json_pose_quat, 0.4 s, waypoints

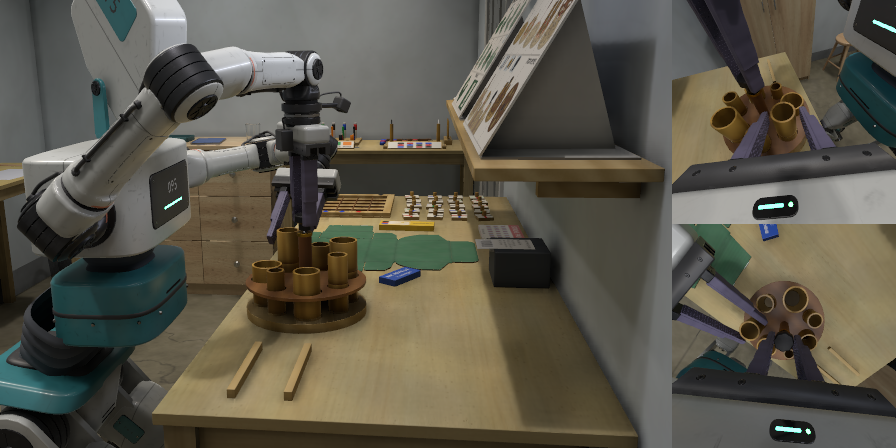R 393 -14 179, 0 0 -100, 52 -85 0, 34. L 353 48 126, -14 -81 -57, -98 18 0, 57. Base. Camera 579 -1249 458, -10 97 -23, 99 10 -2
{"right": {"position": [0.393, -0.014, 0.179], "rotation": [0.002, -0.962, -0.273, 0.000], "gripper": 0.034}, "left": {"position": [0.353, 0.048, 0.126], "rotation": [0.354, 0.569, -0.680, 0.297], "gripper": 0.057}, "base": [0.000, 0.000, 0.000]}

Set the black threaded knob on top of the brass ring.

{"right": {"position": [0.393, -0.014, 0.177], "rotation": [0.002, -0.992, 0.123, 0.000], "gripper": 0.023}, "left": {"position": [0.351, 0.038, 0.119], "rotation": [0.354, 0.570, -0.680, 0.297], "gripper": 0.039}}
